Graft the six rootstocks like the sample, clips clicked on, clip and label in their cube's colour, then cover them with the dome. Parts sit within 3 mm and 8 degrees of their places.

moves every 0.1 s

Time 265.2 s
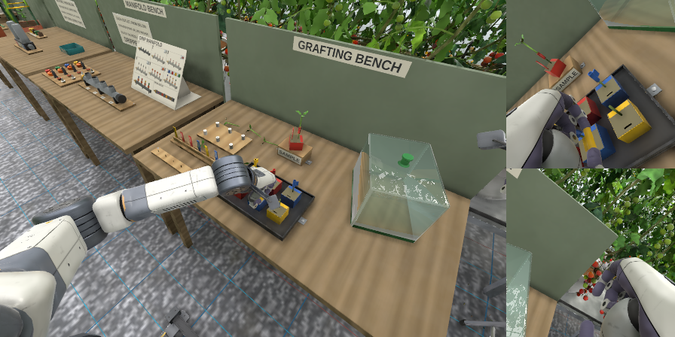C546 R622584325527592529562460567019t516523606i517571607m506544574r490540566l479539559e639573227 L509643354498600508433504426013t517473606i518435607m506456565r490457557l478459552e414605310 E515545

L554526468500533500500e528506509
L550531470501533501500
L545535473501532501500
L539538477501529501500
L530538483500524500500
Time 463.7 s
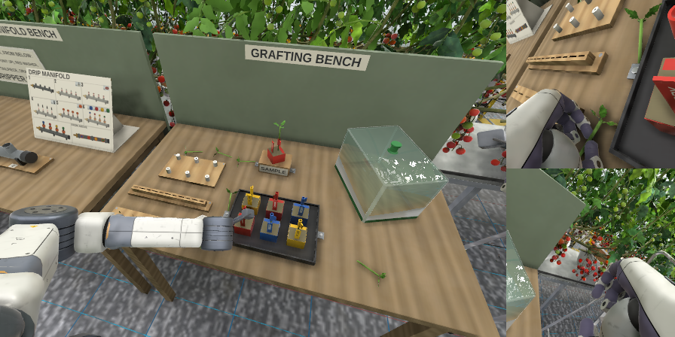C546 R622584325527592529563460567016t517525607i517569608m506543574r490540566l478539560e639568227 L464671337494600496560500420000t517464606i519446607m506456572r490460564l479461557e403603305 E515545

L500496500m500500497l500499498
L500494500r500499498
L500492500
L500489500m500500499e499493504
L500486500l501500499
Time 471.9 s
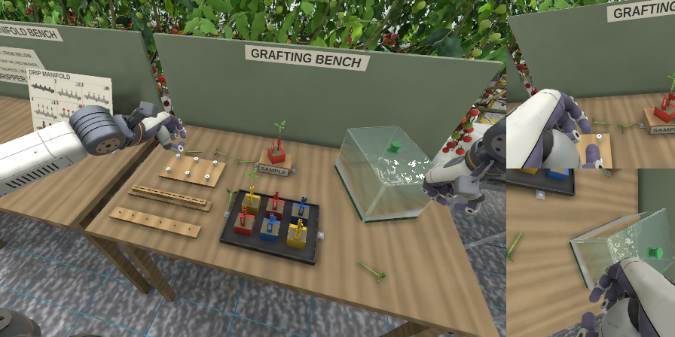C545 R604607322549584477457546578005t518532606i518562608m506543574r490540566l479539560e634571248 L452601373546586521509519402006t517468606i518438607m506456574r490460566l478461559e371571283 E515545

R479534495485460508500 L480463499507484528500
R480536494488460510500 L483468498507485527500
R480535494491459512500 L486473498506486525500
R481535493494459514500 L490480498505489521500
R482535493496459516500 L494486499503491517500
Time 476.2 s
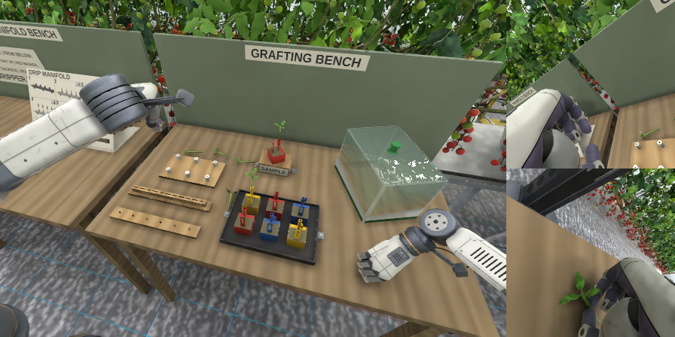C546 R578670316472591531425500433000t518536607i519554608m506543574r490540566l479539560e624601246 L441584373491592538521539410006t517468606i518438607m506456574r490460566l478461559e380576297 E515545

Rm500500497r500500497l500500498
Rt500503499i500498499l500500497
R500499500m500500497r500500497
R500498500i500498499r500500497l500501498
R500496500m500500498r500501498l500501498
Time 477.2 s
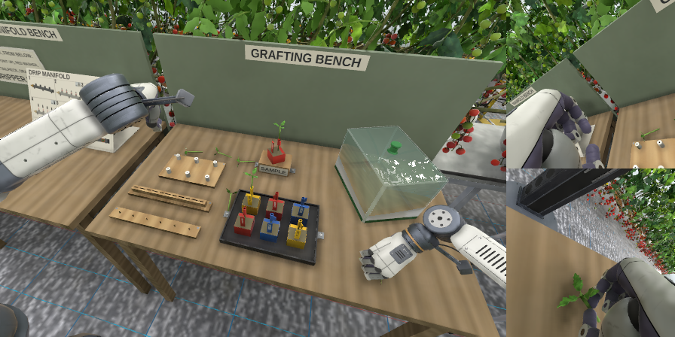C546 R578665316472591531425500433000t517537606i519552608m506543569r490541561l478540555e625599245 L441584373491592538521539410006t517468606i518438607m506456574r490460566l478461559e379576296 E515545

R500486500
R500490500
hold
R500499500
hold
hold
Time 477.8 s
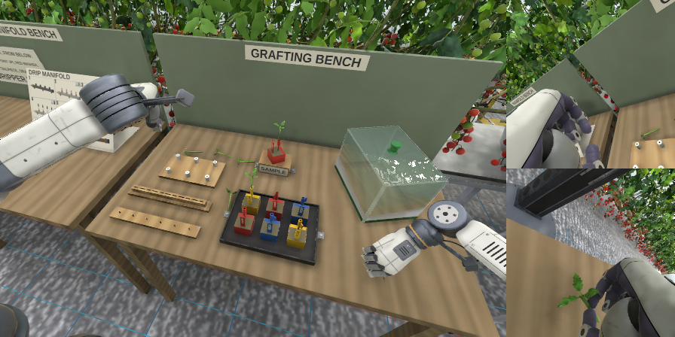C546 R578661316472591531425500433000t517537606i519552608m506543569r490541561l478540555e626598244 L441584373491592538521539410006t517468606i518438607m506456574r490460566l478461559e379576296 E515545

R499494501e502495502
R497488503498502501500
R492480508492509503500
R485476512485515505500
R478473519480521506500
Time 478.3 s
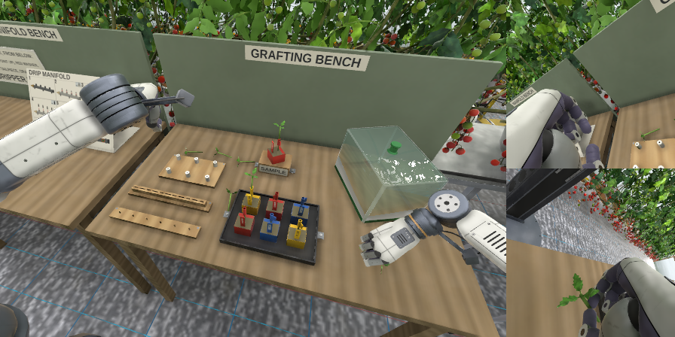C546 R575655319472593525419492442000t517537606i519552608m506543569r490541561l478540555e625596247 L441584373491592539521539410006t517468606i518438607m506456574r490460566l478461559e379577297 E515545

R472472523477524507500
R468472527475526507500
R466474528474526507500e486499527
R463475530473527508500
R462477531473527508500
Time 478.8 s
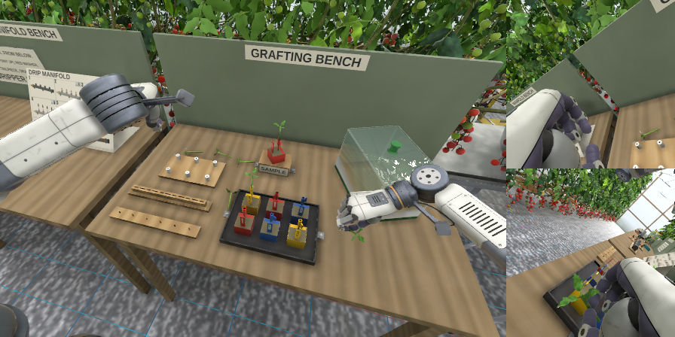C546 R558641331465594496407465494000t517537606i519552608m506543569r490541561l478540555e619596260 L441584373491592538521539410006t517468606i518438607m506456574r490460566l478461559e379576296 E515545

R462478532473528508500
R461479532474528508500
R461482531474528508500e485500518
R461484531473528508500e486498517
R463487530473528507500
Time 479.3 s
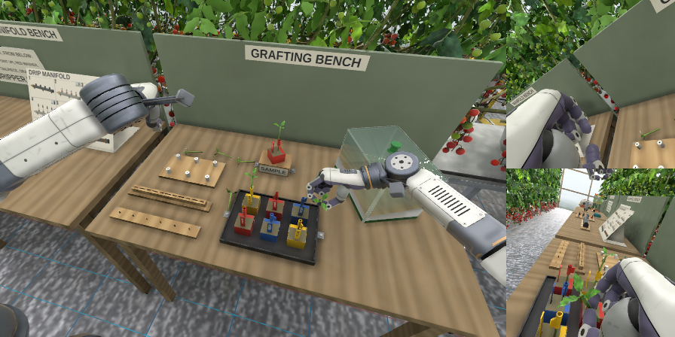C546 R539631346447581476422464551000t517537606i519552608m506543569r490541561l478540555e611597270 L441584373491592539521539410006t517468606i518438607m506456574r490460566l478461559e379576297 E515545

R463490529474528508500
R465493528474528508500
R467497526475527507500
R470502523475526507500
R473506520477525507500e493494510
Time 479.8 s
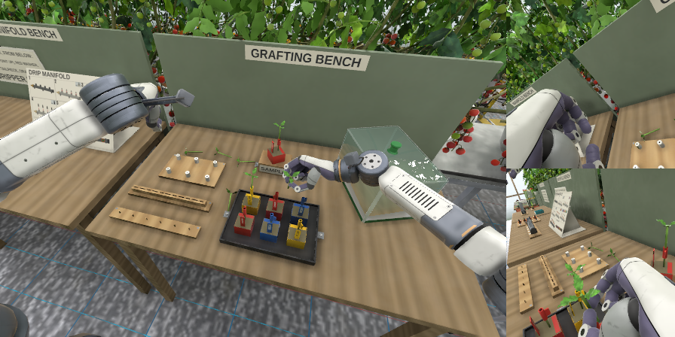C546 R523628357428564473453485587000t517537606i519552608m506543569r490541561l478540555e604596276 L441584373491592538521539410006t517468606i518438607m506456574r490460566l478461559e379577297 E515545

R481510514481521506500
R487512510485516504500
R493514505491509502500
R496513503
R499509501t501503499r500500499
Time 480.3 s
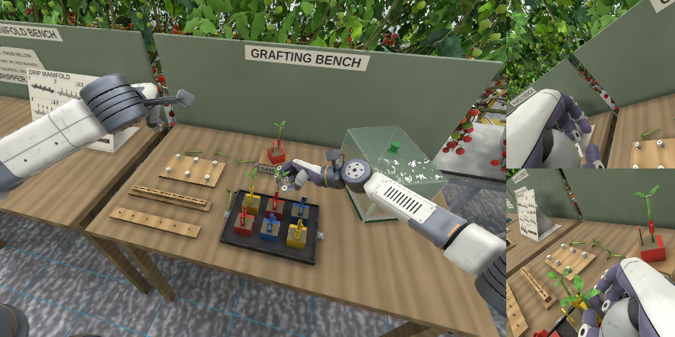C546 R517634362419554478475503597000t517537606i519552608m506543569r490541561l478540555e602596279 L441584373491592538521539410006t517468606i518438607m506456574r490460566l478461559e379576296 E515545

hold
R500500500500500500500
hold
hold
R498502499502500499500
R497504498503499497500
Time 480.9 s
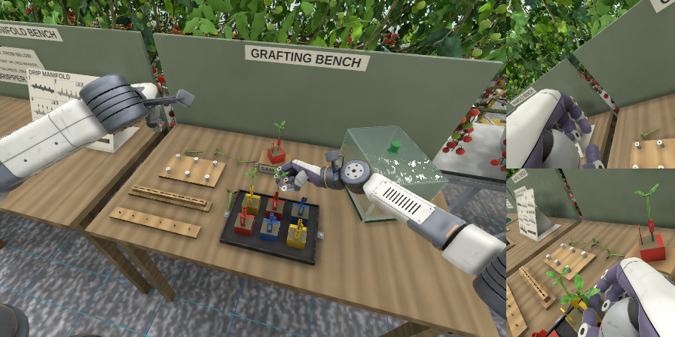C546 R517634362419554478475503597000t518537606i519552608m506543569r490541560l478540555e602596279 L441584373491592538521539410006t517468606i518438607m506456574r490460566l478461559e379576296 E515545

R498504498503499498500
R500503500
R500504500
R500504500
R500504500
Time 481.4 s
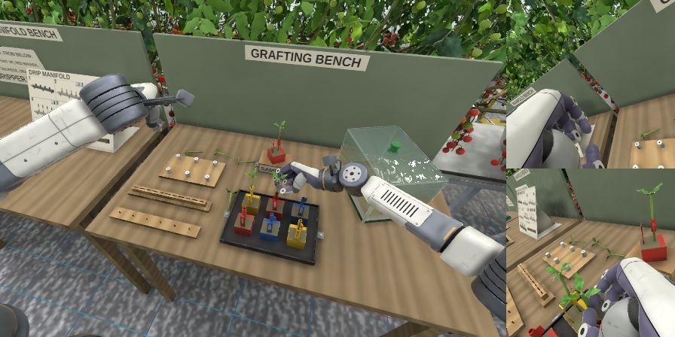C546 R516637362420556479474500597000t518537606i519552608m506543569r490541560l479540555e601597278 L441584373491592538521539410006t517468606i518438607m506456574r490460566l478461559e379576296 E515545

R500504500
R500505500
R500506500
R500506500
R500505500
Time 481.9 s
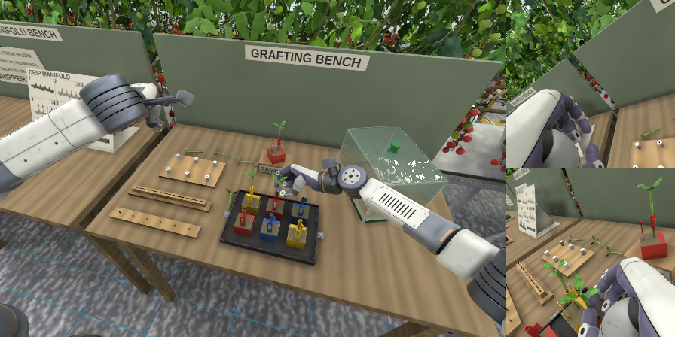C546 R516639362420556479474500597000t518537606i519552608m506543569r490541560l478540555e600599278 L441584373491592538521539410006t517468606i518438607m506456574r490460566l478461559e379576296 E515545

hold
hold
hold
Rt500502499i500499500
Rt500501500
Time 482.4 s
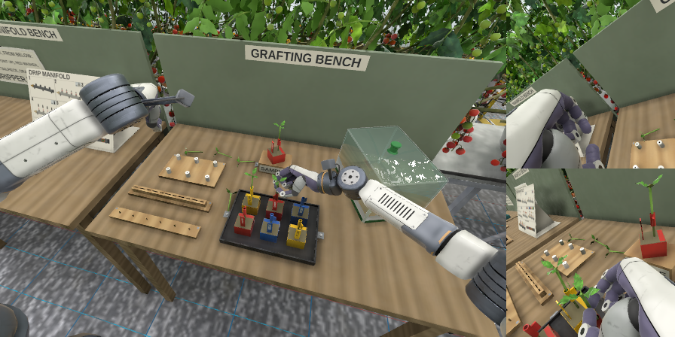C546 R516640362420556479474500597000t518537606i519553608m506543569r490541560l479540555e600599278 L441584373491592538521539410006t517468606i518438607m506456574r490460566l478461559e379576296 E515545

Rt500499500i500501500
Rt500496500i500503499
Rt500494501i499505499
Rt500494501i499509500m500500502r500500502l500500502
Rt500498500i499507500m500499503r500499504l500499503
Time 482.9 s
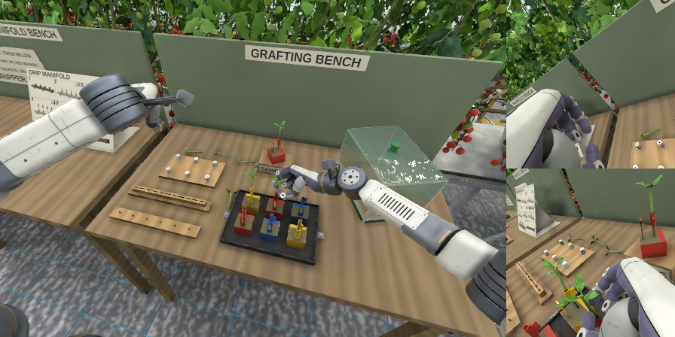C546 R516640362420556479474500597002t518532607i519557607m506543569r490541560l478540555e600599278 L441584373491592538521539410006t517468606i518438607m506456574r490460566l478461559e379576296 E515545

Rm500500504r500499504
R502500500i500501500l501499502
R510497503r500500502
R522493506m500501502l500500501
R537488510l500500501
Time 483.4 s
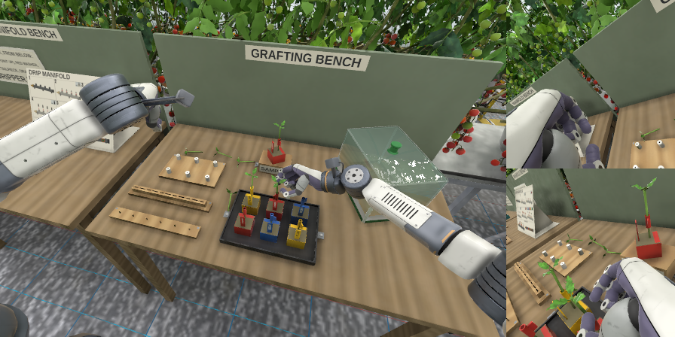C546 R520639363420556479474500597006t518532606i518563608m506543573r490540565l479539559e601599277 L441584373492592538521539410006t517468606i518438607m506456574r490460566l478461559e380576296 E515545

R548484512500500499500m500500501
R555480511500502497500e520482496
R556476507500503496500e526476492
R556472500500506493500
R553472493499508491500
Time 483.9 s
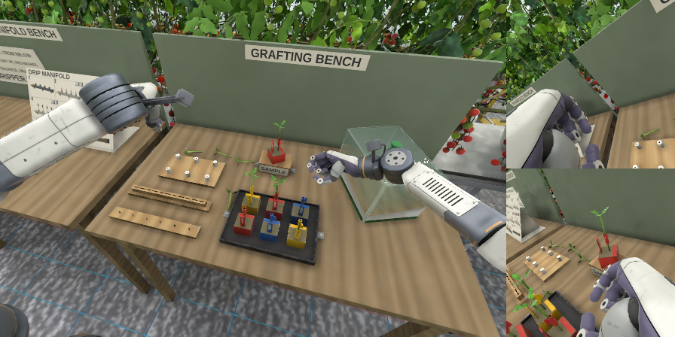C546 R544629367422560482478501598006t518532606i518563608m506543574r490540566l479539559e611590274 L441584373492592538521539410006t517468606i518438607m506456574r490460566l478461559e379576296 E515545

R553472486499509488500
R552474482499510487500
R551477480499510487500
R549481478499511487500e529467468
R546485479499510487500e525468467
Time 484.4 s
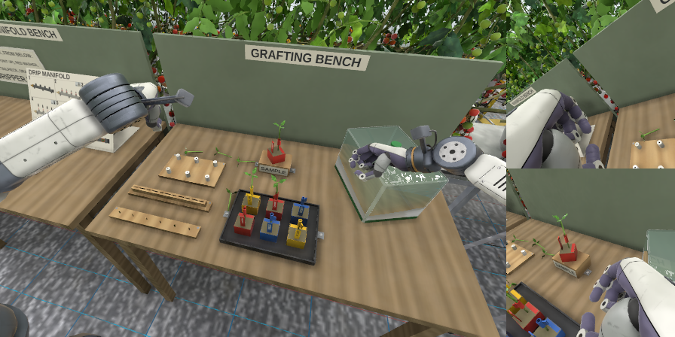C546 R569618359434575493496505600006t518532606i518563608m506543574r490540566l479539559e628575260 L441584373492592538521539410006t517468606i518438607m506456574r490460566l478461559e379576296 E515545

R542489479500510487500
R535494482499509488500
R529498485499508490500
R520500490499506492500
R513501494500505494500
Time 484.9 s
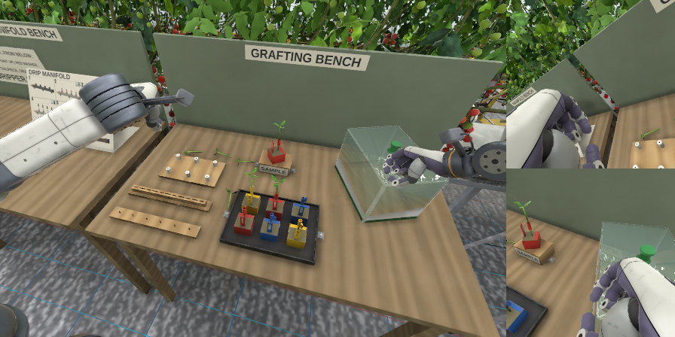C546 R586615351448586501512505599006t518532606i518563608m506543574r490540566l479539559e635566248 L441584373492592538521539410006t517468606i518438607m506456574r490460566l478461559e379576297 E515545

R506501497
hold
hold
R500501500
hold
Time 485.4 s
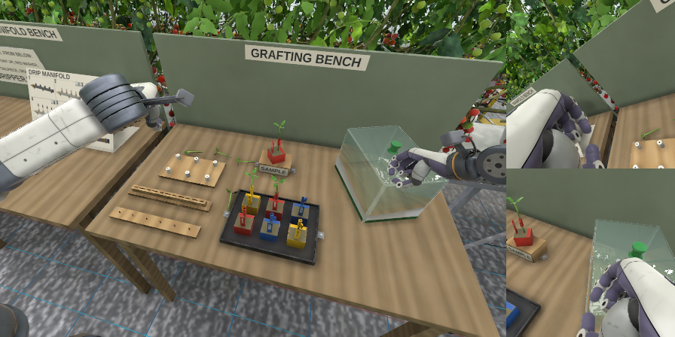C546 R588615351451587503514505599006t518532606i518563608m506543574r490540566l479539559e635565247 L441584373491592538521539410006t517468606i518438607m506456574r490460566l478461559e379576297 E515545

hold
hold
R500498500 L500497500e500495500
R500491500e500490501 L500491500e500489500
R500482500e500482501 L500482500e500481500
R500475500e500476500 L500476500e500477501
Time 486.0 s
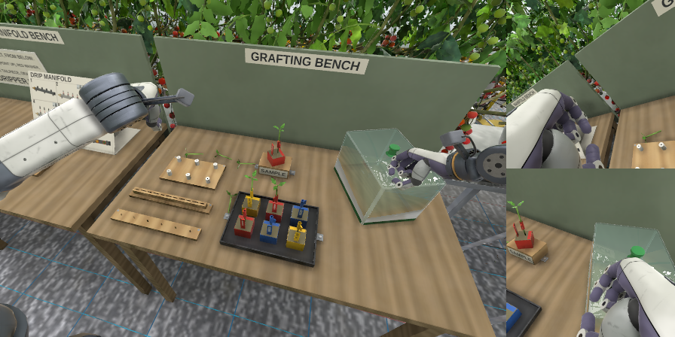C546 R588615351451587503514505599006t518532606i518563608m506543574r490540566l479539559e635566247 L441584373491592538521539410006t517468606i518438607m506456574r490460566l478461559e379577296 E515545

R500471500e500475500 L500472500e501476502
R500474500e500477500 L500474500e501477501
R500480500e500478500 L500480500e500477499
R500490500e500485501 L500490500e498484497
hold
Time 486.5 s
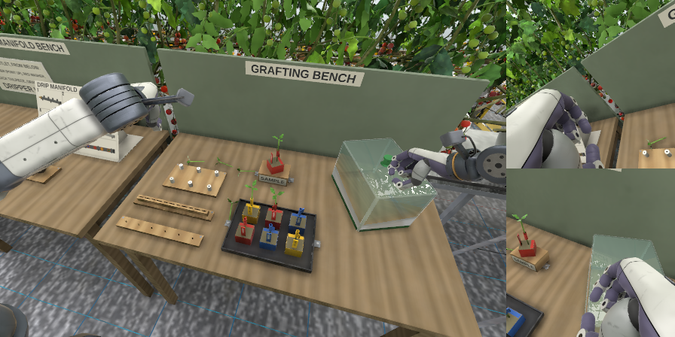C546 R588615351451587503514505599006t518532606i518563608m506543574r490540566l479539559e635565247 L441584373491592538521539410006t517468606i518438607m506456574r490460566l478461559e379576297 E515545

hold
hold
hold
hold
B500500502
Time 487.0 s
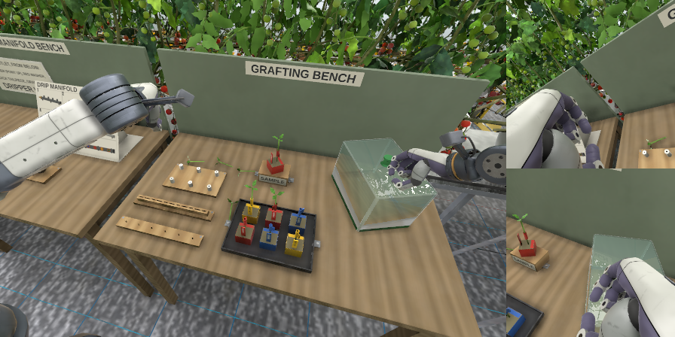C546 R588616351451587503514505599006t518532606i518563608m506543574r490540566l479539559e635565247 L441584373492592538521539410006t517468606i518438607m506456574r490460566l478461559e379576296 E515545

B500501509
B500503520
B500504531
B500505542
B500507551
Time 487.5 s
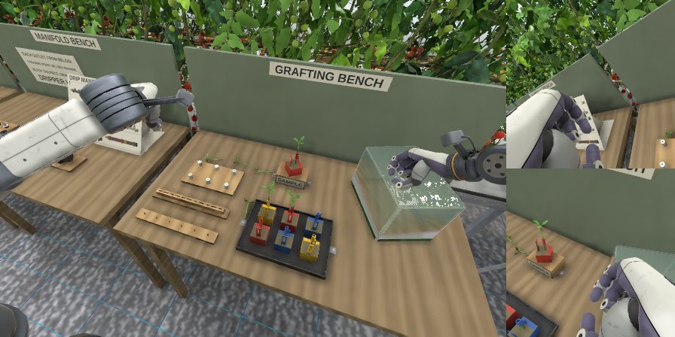C546 R588616351451587503514505599006t518532606i518563608m506543574r490540566l479539559e636565244 L441584373491592539521539410006t517468606i518438607m506456574r490460566l478461559e381576298 E515545

B500508561
B501509567
B502510574
B502510577
B503510582
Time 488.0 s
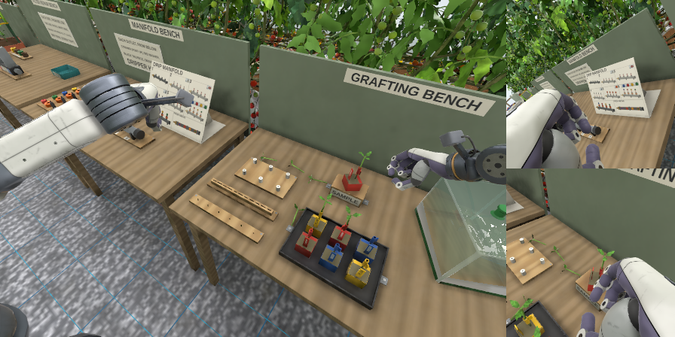C546 R588616351450587502514505599006t518532606i518563608m506543574r490540566l479539559e635565247 L441584373492592539521539410006t517468606i518438607m506456574r490460566l478461559e379576296 E515545

B504510582
R500500499500500500500 B504510580
B504510578
B505509575
B505508570
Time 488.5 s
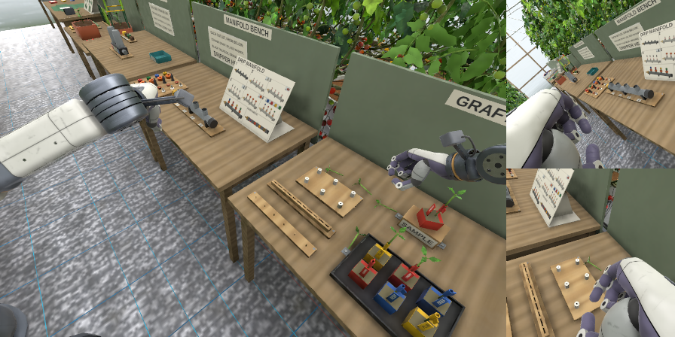C546 R588616350451587502514505599006t518532606i518563608m506543574r490540566l479539559e637565243 L441584373492592539521539410006t517468606i518438607m506456574r490460566l478461559e382576299 E515545

B505507562
B505505554
B504504545
B502503536
B502502525
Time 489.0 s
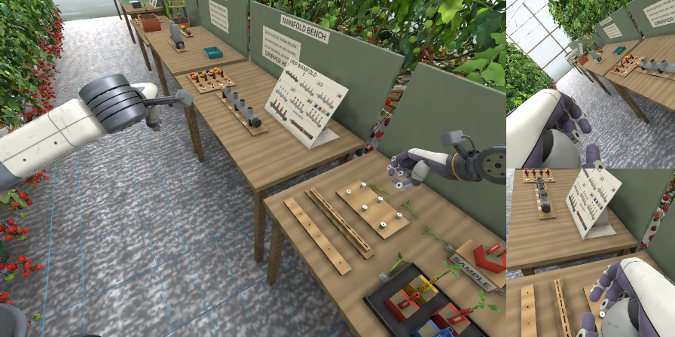C546 R588616350451587502514505599006t518532606i518563608m506543574r490540566l479539559e636565245 L441584373492592538521539410006t517468606i518438607m506456574r490460566l478461559e380576297 E515545

B501501513
R501500500
hold
hold
hold
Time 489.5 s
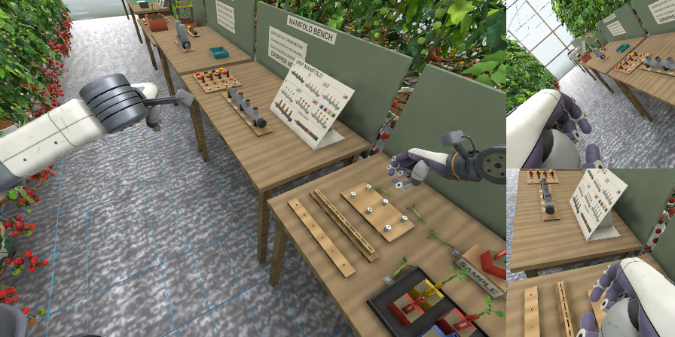C546 R588616351450587502514505599006t518532606i518563608m506543574r490540566l479539559e635565247 L441584373491592538521539410006t517468606i518438607m506456574r490460566l478461559e379576297 E515545

hold
hold
E492500
E470500
E437500
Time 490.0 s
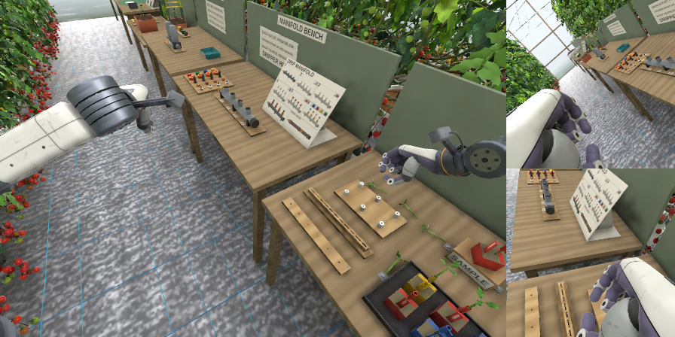C546 R580616356450587499508505600006t518532606i518563608m506543574r490540566l479539559e634565255 L432584369489592538526539412006t517468606i518438607m506456574r490460566l478461559e375576289 E511545

E403500
E377500
E364500
E366500
E383500
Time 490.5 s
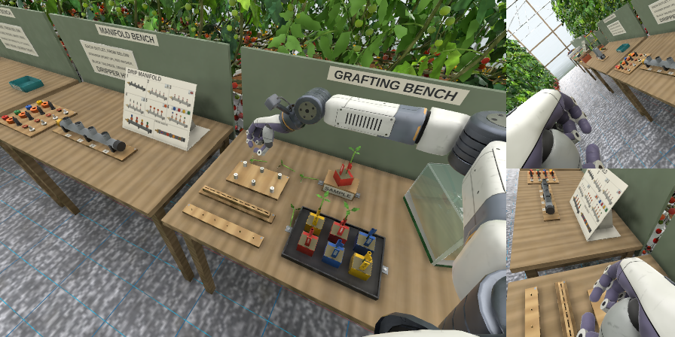C546 R489616379461587470447505585006t518532606i518563608m506543574r490540566l479539559e592565330 L362584302469592524573539445006t517468606i518438607m506456574r490460566l478461559e364576203 E475545

E414500
hold
hold
hold
hold
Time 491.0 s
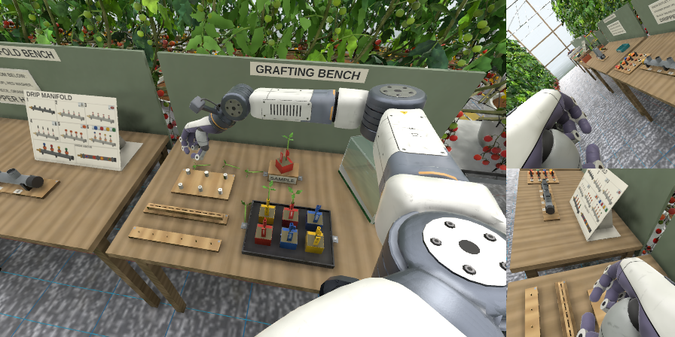C546 R455616372468587462429505570006t518532606i518563608m506543574r490540566l479539559e566565348 L349584268464592516584539463006t517468606i518438607m506456574r490460566l478461559e373576173 E462545

hold
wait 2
R501497501
R503494503501501499500
R510496510502504497500
R517504516504507494500
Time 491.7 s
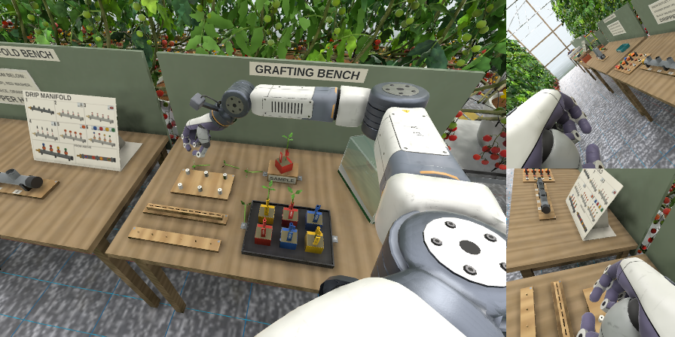C546 R456614374469588463431505572006t518532606i518563608m506543574r490540566l479539559e567565348 L349584268464592516584539463006t517468606i518438607m506456574r490460566l478461559e373576173 E462545

R527517526505509491500
R534528533507511490500
R539536538507512490500
R540539539507512490500e507504497
R540540539507511490500e504504498
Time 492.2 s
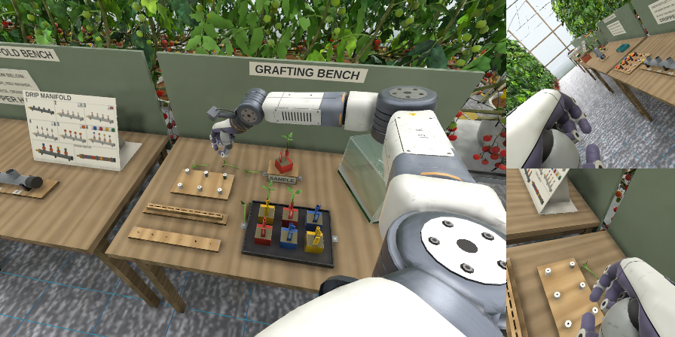C546 R472627390478595477445507583006t518532606i518563608m506543574r490540566l479539559e571565346 L349584268464592516584539463006t517468606i518438607m506456574r490460566l478461559e373576173 E462545

R540541539507511490500e501506499
R539542537506510490500e498508500
R538542538506510490500
R537544538507511490500
R537544537507511491500
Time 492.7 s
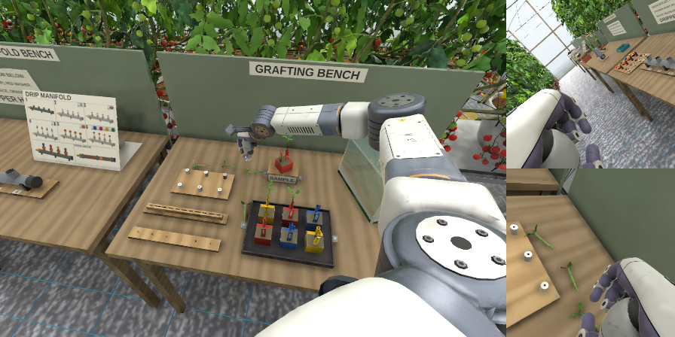C546 R493650410492599491463505593006t518532606i518562608m506543574r490540566l479539559e570569346 L349584268464592516584539463006t517468606i518438607m506456574r490460566l478461559e373576173 E462545

R535546534507511490500
R532545531507511490500
R524541524506509492500
R516534517505507494500
R508525509
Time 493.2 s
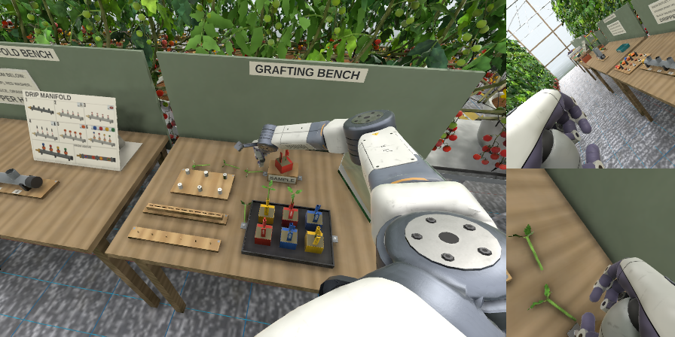C546 R506669423505600500478501598006t518532606i518562608m506543574r490540566l479539559e561579347 L349584268464592516584539463006t517468606i518438607m506456574r490460566l478461559e373576173 E462545

R503517504
R502509501
hold
hold
R499500500
hold
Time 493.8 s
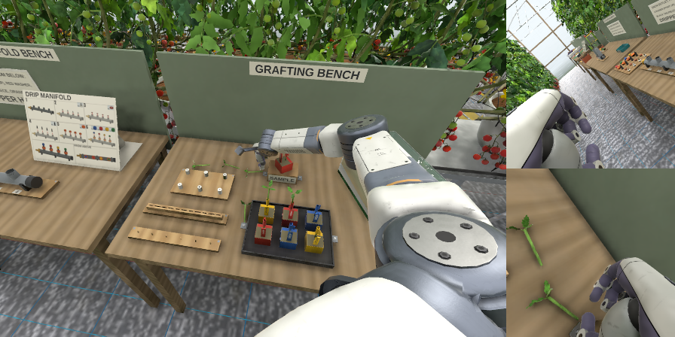C546 R507672423505600501478500598006t518532606i518562608m506543574r490540566l479539559e559582347 L349584268464592516584539463006t517468606i518438607m506456574r490460566l478461559e373576173 E462545

R498502500
R495506499e493500501
R492510498500499500500
R491512498
R492513498
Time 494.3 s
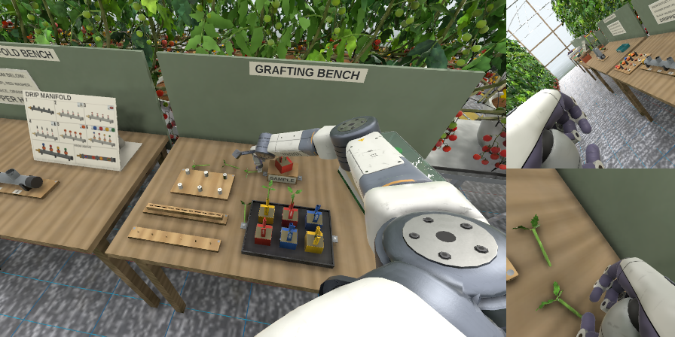C546 R504675423505600501477500597006t518532606i518562608m506543574r490540566l479539559e556583347 L349584268464592516584539463006t517468606i518438607m506456574r490460566l478461559e373576173 E462545

R494514499500499500500
R497514500
R499514500
R500513499
R500511500
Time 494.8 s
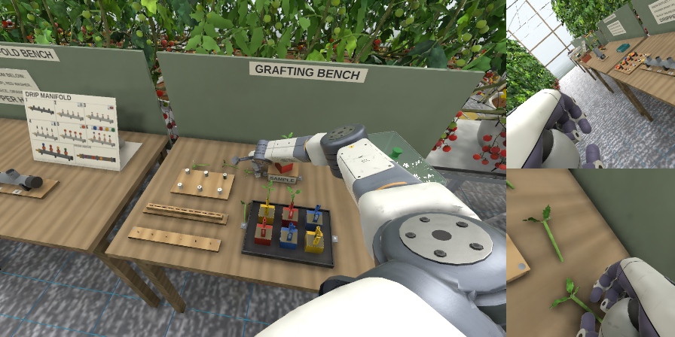C546 R502683422505600501477500597006t518532606i518562608m506543574r490540566l479539559e551587346 L349584268464592516584539463006t517468606i518438607m506456574r490460566l478461559e373576173 E462545

R501508500
R500506500
R500504500
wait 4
Ri500499501
hold
hold
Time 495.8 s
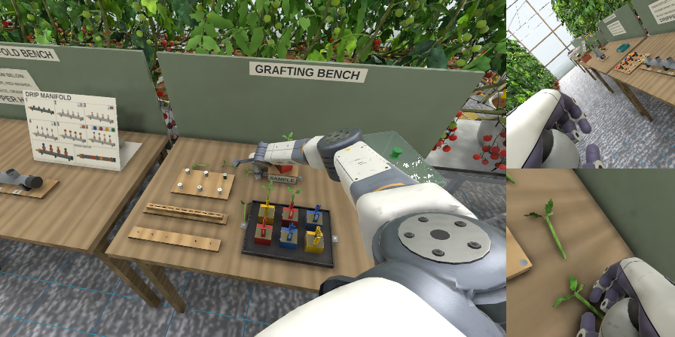C546 R503685423505600501477500597006t518532606i518562608m506543574r490540566l479539559e550589346 L349584268464592516584539463006t517468606i518438607m506456574r490460566l478461559e373576173 E462545

hold
R501501500t500505500i500495500
hold
Ri501495500
Ri501495500
Rt500501500i501495500
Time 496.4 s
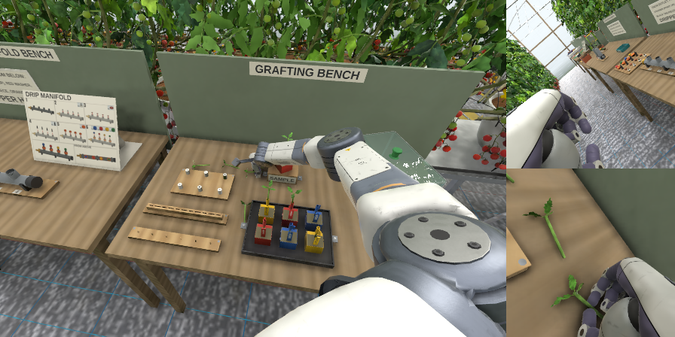C546 R503685423505600501477500597000t518537606i519555608m506543574r490540566l479539559e550589346 L349584268464592516584539463006t517468606i518438607m506456574r490460566l478461559e373576173 E462545

Rt500501500i500495500
Rt500499499i500499499
Rt500500499i500499499m500500498r500500498l500500499
Rm500500497r500500497l500500498
R500500500t500503499i500498500m500500497l501500497
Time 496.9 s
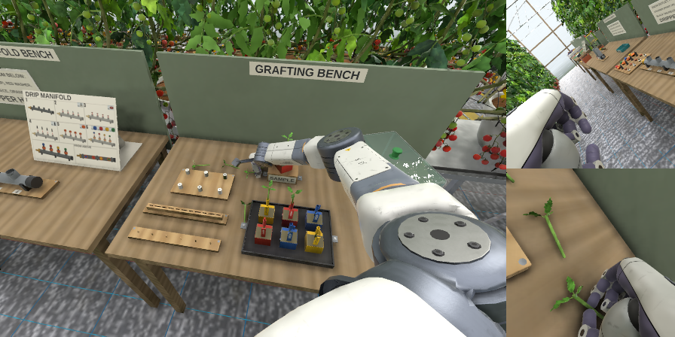C546 R503685423505600501477500597000t518536606i519553607m506543572r490540564l479539558e550589346 L349584268464592516584539463006t517468606i518438607m506456574r490460566l478461559e373576173 E462545

R500499500m500500497r500500497
R500497500m500500497r500501498l500501498
R500496500
R500493500i500498499r499501499l500501499
R499491500
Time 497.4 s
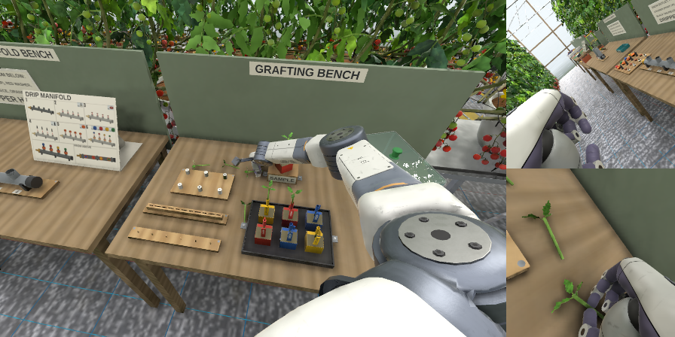C546 R503683422505600501477500597000t517537606i519553608m507543569r490541561l479540555e551588346 L349584268464592516584539463006t517468606i518438607m506456574r490460566l478461559e373576173 E462545

R499487500
R500485500
R501485500
R500487500
R500492500
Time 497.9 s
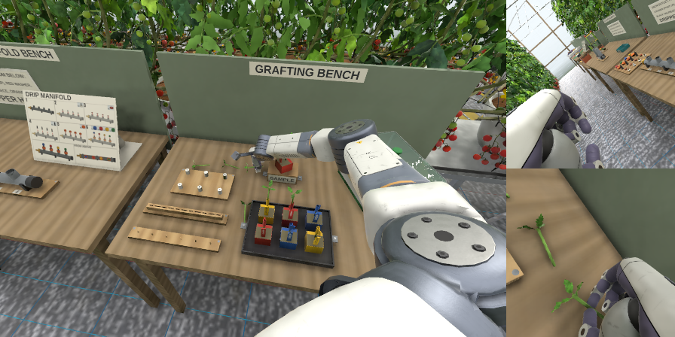C546 R503677423505600501477500597000t517537606i519553608m507543569r490541561l479540555e555585347 L349584268464592516584539463006t517468606i518438607m506456574r490460566l478461559e373576173 E462545

R499497500
hold
hold
R499495499
R496488496500499501500
R489478489497497504500e511484503
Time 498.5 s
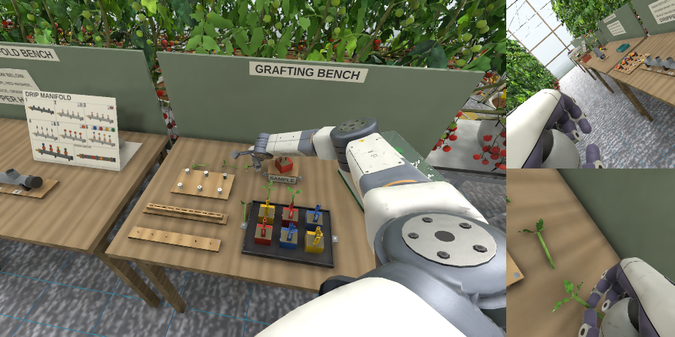C546 R502674422505600501476500597000t517537606i519553608m507543569r490541561l479540555e556583347 L349584268464592516584539463006t517468606i518438607m506456574r490460566l478461559e373576173 E462545

R481472480494495506500i501497498
R471466470491493509500
R464465462490492510500
R459464459490492511500
R457465457490492511500
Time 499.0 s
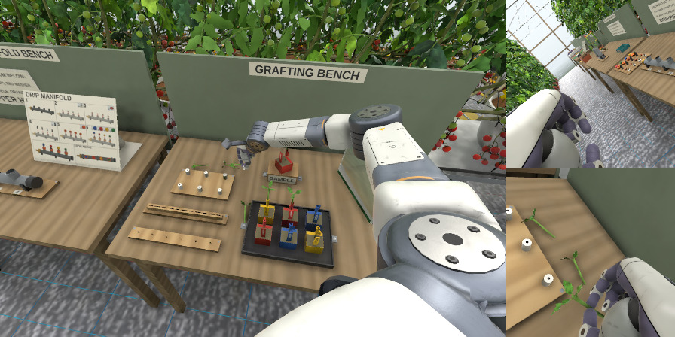C546 R488659407491599488465508593000t517537606i520552608m507543568r490541561l479540555e563575347 L349584268464592516584539463006t517468606i518438607m506456574r490460566l478461559e373576173 E462545

R457466457490492511500e503488502
R457467456490492510500
R456467456490492510500
R456468456490492510500
R456469456490491511500
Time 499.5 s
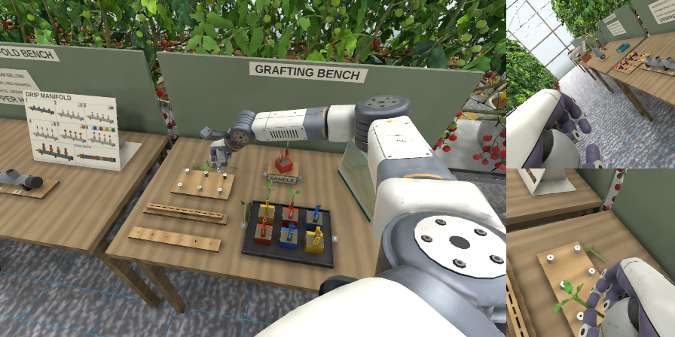C546 R466643386478593471452515586000t517537606i520552608m507543568r490541561l479540555e564571348 L349584268464592516584539463006t517468606i518438607m506456574r490460566l478461559e373576173 E462545

R457470457490491511500e490497503
R457470458489491511500e486498504
R459472461489492511500e484499504
R469479470491493510500
R479486479493494508500
